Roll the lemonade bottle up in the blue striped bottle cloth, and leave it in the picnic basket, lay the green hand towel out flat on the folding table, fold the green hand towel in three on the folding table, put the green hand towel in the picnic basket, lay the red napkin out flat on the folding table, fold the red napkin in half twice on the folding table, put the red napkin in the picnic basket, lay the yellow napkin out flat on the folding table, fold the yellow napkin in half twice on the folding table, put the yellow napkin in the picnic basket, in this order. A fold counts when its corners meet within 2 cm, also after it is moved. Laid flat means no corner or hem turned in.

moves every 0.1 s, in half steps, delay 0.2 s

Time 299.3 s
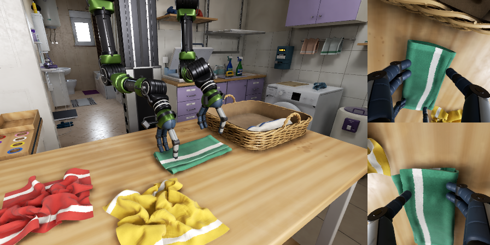C521 R491592403510598484448519583069t500456646i512543646m488543646e417535490 L532579428505600495567493426069t500544646i512457647m488457647e508533530

R505498493
R505498493
R505498493
hold
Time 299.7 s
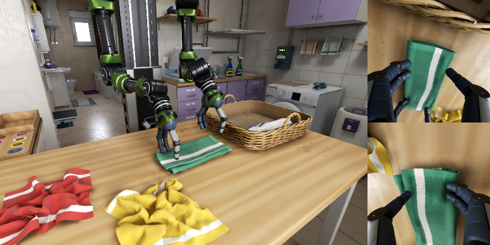C521 R491592401510598484448519583069t500456646i512543646m488543646e418535489 L532579428505600495567493426069t500544646i512457647m488457647e508533530

hold
hold
hold
R500490502
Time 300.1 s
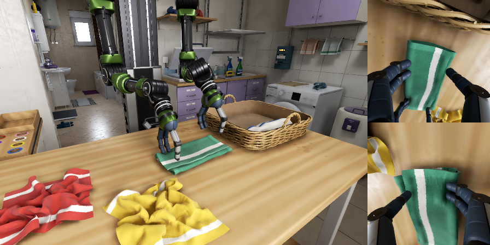C521 R492592400510598484448519583069t500456646i512543646m488543646e419535488 L532579428505600495567493426069t500544646i512457647m488457647e508533530

R500482502
R500478502
R500480502
R500486498505500503500
R499492494512500508500
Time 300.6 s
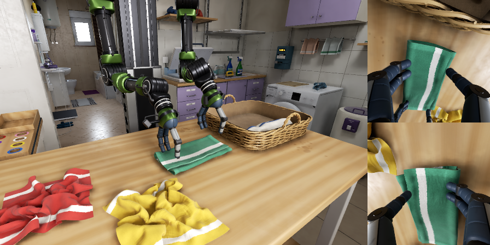C521 R492590400510598484448519583069t500456646i512543646m488543646e419535488 L532579428505600495567493426069t500544646i512457647m488457647e508533530

R500496486518502511500
R499500480522502513500
R498500474523502514500
R499502472525502514500
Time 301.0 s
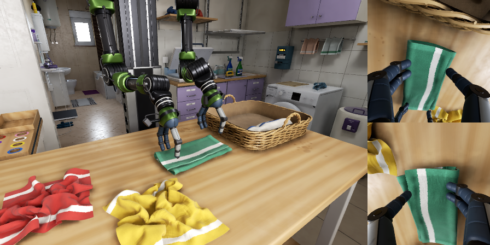C521 R492589399506599490448512584069t500456646i512543646m488543646e421534485 L532579428505600495567493426069t500544646i512457647m488457647e508533530

R500502476525502516500
R501502482525502516500
R502502488525504516500
R503502491523504514500
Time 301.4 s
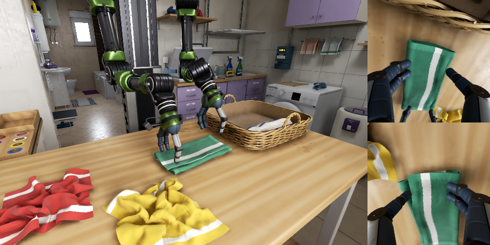C521 R492589395498600504448496586069t500456646i512543646m488543646e428532476 L532579428505600495567493426069t500544646i512457647m488457647e508533530

R503504495518502509500
R502508498
R500510500
R498512502
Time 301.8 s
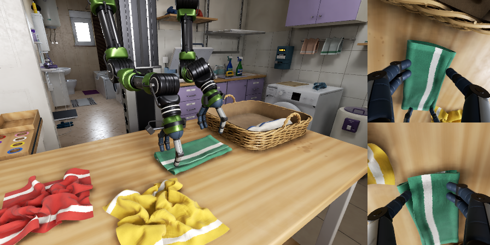C521 R492590394491598516450482585069t500456646i512543646m488543646e434528468 L532579428505600495567493426069t500544646i512457647m488457647e508533530

hold
R498506502
hold
hold
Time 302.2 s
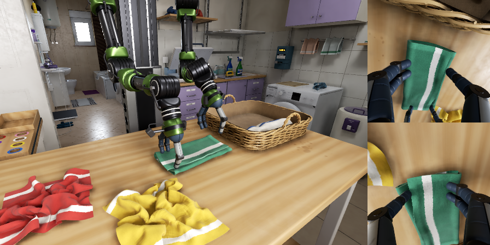C521 R492592394491598517450481585069t500456646i512543646m488543646e435528467 L532579428505600495567493426069t500544646i512457647m488457647e508533530

hold
R502498500
R502498498
R503498495
R505498495
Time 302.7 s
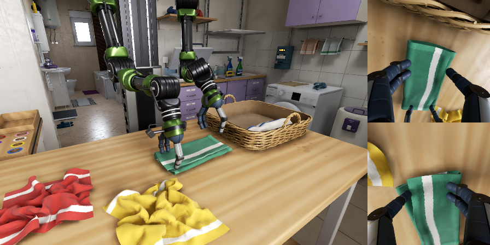C521 R492592393491598517450481585069t500456646i512543646m488543646e435528467 L532579428505600495567493426069t500544646i512457647m488457647e508533530

R505498493
R505498493
R505498493
R505498495
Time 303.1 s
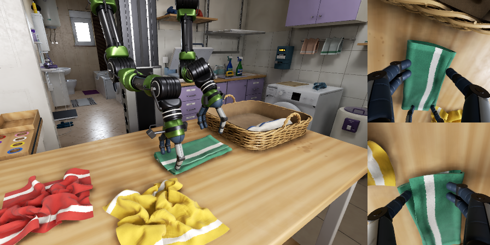C521 R493592392491598517450481585069t500456646i512543646m488543646e436527466 L532579428505600495567493426069t500544646i512457647m488457647e508533530

hold
R500500500
hold
hold
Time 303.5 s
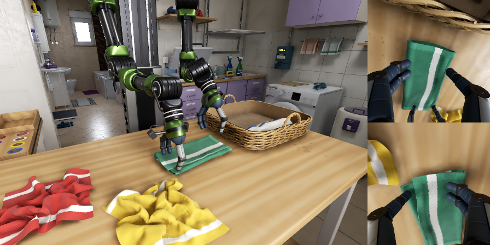C521 R494592391491598517450481585069t500456646i512543646m488543646e436526465 L532579428505600495567493426069t500544646i512457647m488457647e508533530

hold
R500494502498500500500
R500490502496500499500
R500488502493500497500
R498488502491500495500
hold
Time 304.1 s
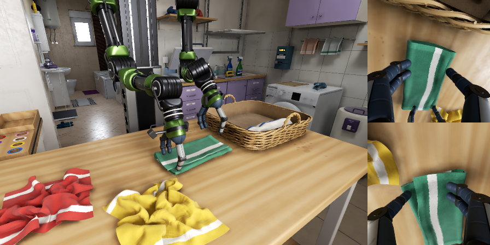C521 R494592391491598515450482585069t500456646i512543646m488543646e436526465 L532579428505600495567493426069t500544646i512457647m488457647e508533530

hold
R500496502
hold
hold
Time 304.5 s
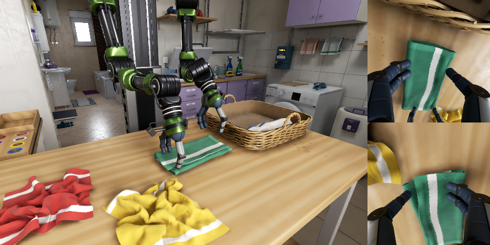C521 R494591391493599512450486586069t500456646i512543646m488543646e435528467 L532579428505600495567493426069t500544646i512457647m488457647e508533530

R502500500496500499500t500508500i500491500m500491500
R502502498493500495500t500512500i500488500m500488500
R503502495489500494500t500512500i500488500m500488500
R503504495488500492500t500508499i500494500m500494500
R505504493488500492500t500503500
R505504493489500494500t500509498i500493499m500493499
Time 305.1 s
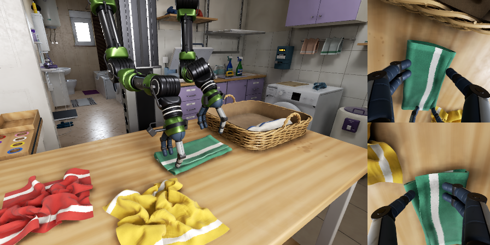C521 R494591390494599509450489586050t500466646i512533646m488533646e434528468 L532579428505600495567493426069t500544646i512457647m488457647e508533530

R503502495491500495500t500500501i500499500m500499500
Rt500499500
Rt500496501
hold
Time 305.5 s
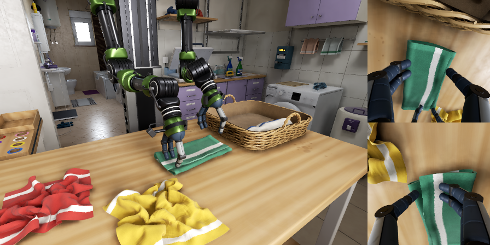C521 R495592389498600503450496586037t500473645i512528646m488528646e433529469 L532579428505600495567493426069t500544646i512457647m488457647e508533530

R498498502
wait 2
R498502502
R500504502
R500506502
